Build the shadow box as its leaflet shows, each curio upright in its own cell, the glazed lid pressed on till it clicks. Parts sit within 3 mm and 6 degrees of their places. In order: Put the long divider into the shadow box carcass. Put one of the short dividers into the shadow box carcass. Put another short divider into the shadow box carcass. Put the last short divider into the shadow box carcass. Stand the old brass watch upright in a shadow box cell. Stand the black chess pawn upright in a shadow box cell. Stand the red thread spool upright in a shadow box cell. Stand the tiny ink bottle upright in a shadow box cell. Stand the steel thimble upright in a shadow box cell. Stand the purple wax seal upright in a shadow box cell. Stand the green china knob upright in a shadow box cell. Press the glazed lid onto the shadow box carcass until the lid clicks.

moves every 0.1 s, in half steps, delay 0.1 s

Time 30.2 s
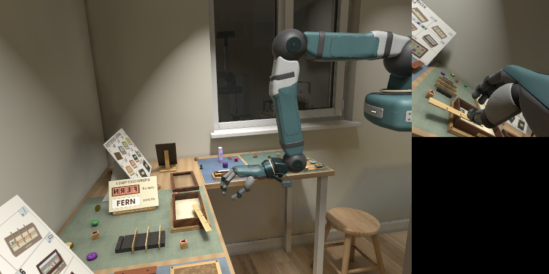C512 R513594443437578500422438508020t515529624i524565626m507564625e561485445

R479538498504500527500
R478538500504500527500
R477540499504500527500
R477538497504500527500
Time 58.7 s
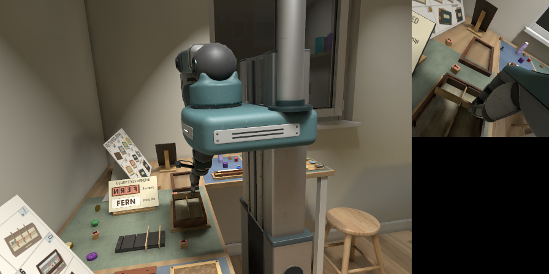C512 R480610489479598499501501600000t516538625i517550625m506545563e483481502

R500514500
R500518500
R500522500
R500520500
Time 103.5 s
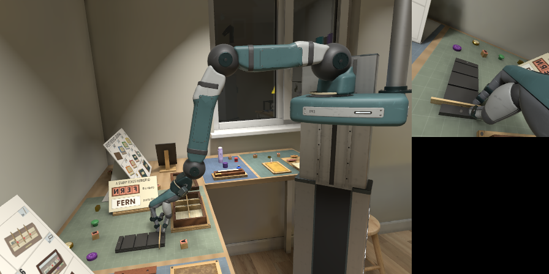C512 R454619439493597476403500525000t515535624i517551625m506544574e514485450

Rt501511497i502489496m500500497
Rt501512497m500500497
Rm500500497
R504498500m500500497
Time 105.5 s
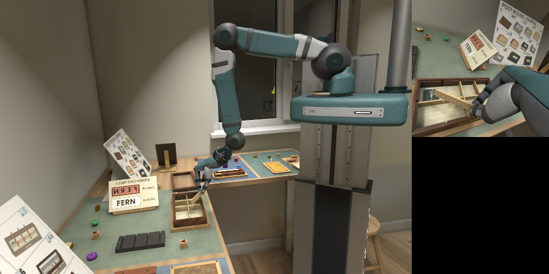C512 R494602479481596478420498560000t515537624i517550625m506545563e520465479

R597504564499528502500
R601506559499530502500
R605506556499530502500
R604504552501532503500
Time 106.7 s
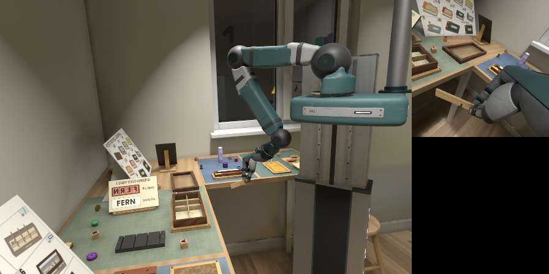C512 R536602500469594489454496589000t516537624i517550625m506545563e534479511

Rm500499503 B501500500
Ri500494498 B505500496
B514500490
B525500485
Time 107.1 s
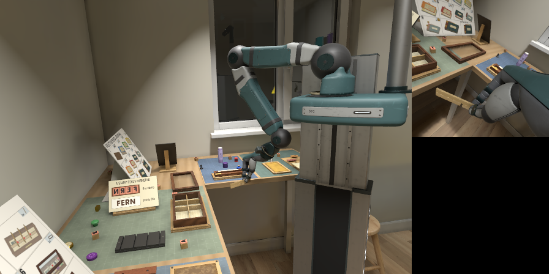C512 R535602500468594489457496590000t516536625i517550625m506544566e534479511

B536500485
B545500481
B552500474
B559500467
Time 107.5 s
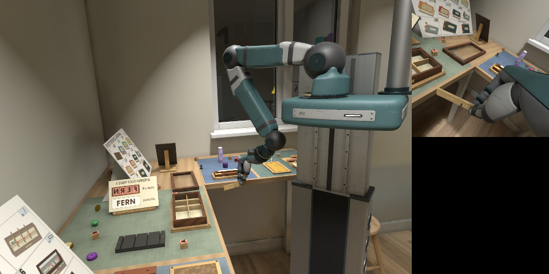C512 R527602492468594492464496593000t516536625i517550625m506544566e526479503

B564499462
B568499457
R500500500 B571499454
B571499453
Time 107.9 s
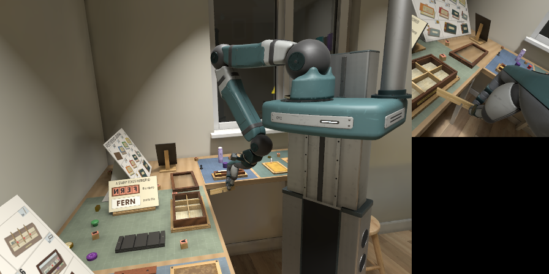C512 R512602481467594496476496597000t516536625i517550625m506544566e513479492

B570499451
B567499452
B563499453
B558499456
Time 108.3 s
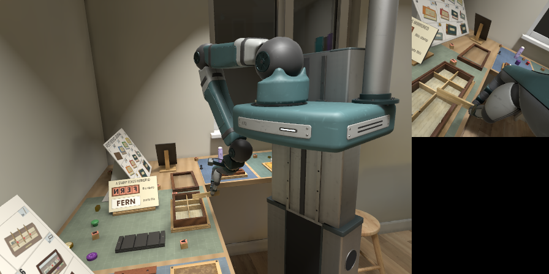C512 R497602472467594501490496599000t516536625i517550625m506544566e499479483

B551499462
B542500468
B533500475
B523500482
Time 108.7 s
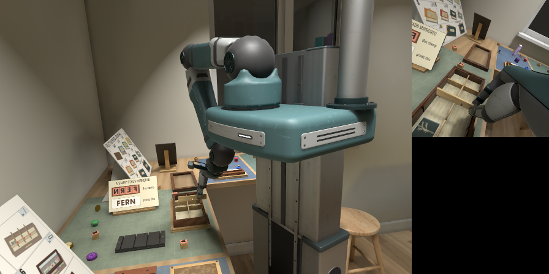C512 R486602468467594504499496600000t516536625i517550625m506544566e490479478

R502500501 B512500489
R500500500
hold
hold
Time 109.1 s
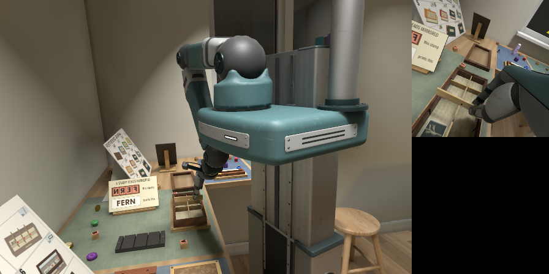C512 R484602467467594504501496600000t516536625i517550625m506544566e488479478

hold
hold
hold
hold
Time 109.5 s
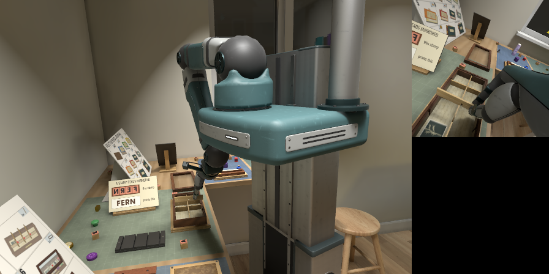C512 R484602467467594504501496600000t516536625i517550625m506544566e488479478

R498506495499496497500
R496510490498492493500
R494514487498488493500
R496516488499488491500t501506498i501496499m500500501
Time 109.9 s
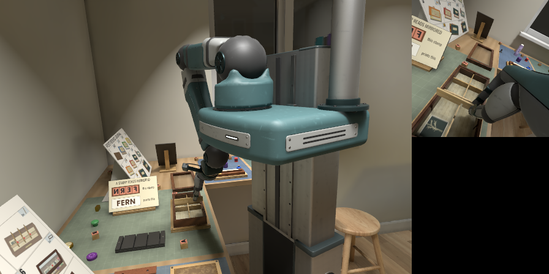C512 R484604466470595502496496600000t516536625i517550625m506544566e486480477

R497520490
R500520496499496497500
hold
R500504500
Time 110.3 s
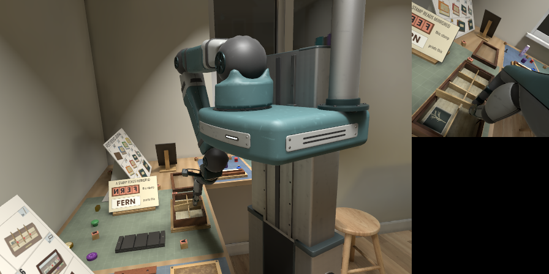C512 R484608464473596500492497600000t515537624i517550625m506544567e485483477

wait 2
R500500500501502503500
hold
R500502500499502502500
R500500500499502502500
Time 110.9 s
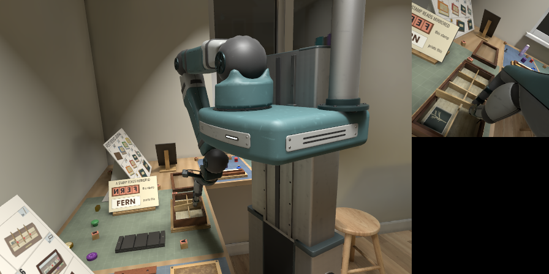C512 R483608464472596501493497600000t515537624i517550625m506544567e485484477

R500500500501502503500
R501500498501502503500
R501502498
R501504498499502502500
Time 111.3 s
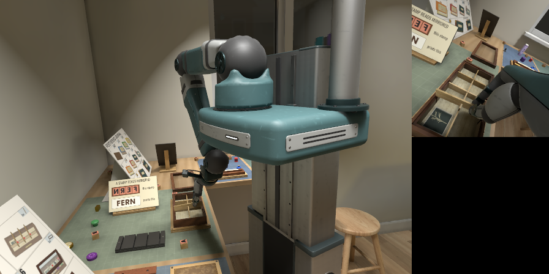C512 R483608464470595502494496600000t515537624i517550625m506544567e485485477

R500510500
R500518500
R500522500
R500524500
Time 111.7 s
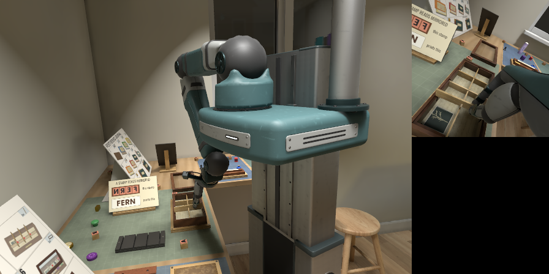C512 R483611464470595502495497600000t515537624i517550625m506544567e485488478

R500522500
R500520500
R500514500
hold
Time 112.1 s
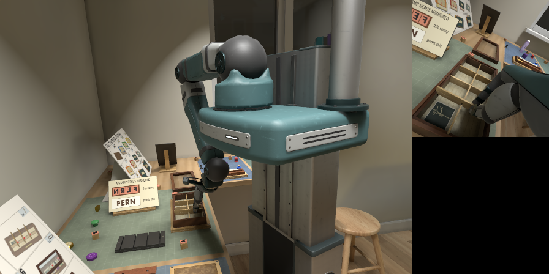C512 R483615464470595502495497600000t515537624i517550625m506544567e485492478

hold
hold
R500508500
R500516500t501504499i500496499
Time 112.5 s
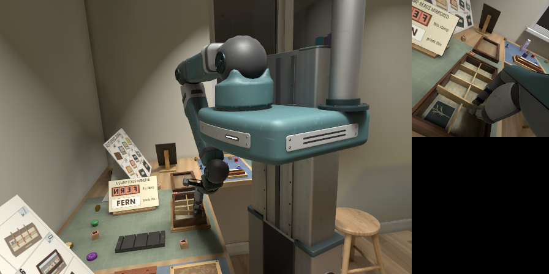C512 R483616464470595502495497600000t515537624i517550625m506544567e485493478

Rt500501500i500499500
R500504500t500499500i500501500
Rt500497500i500503501
Rt500495500i500505501
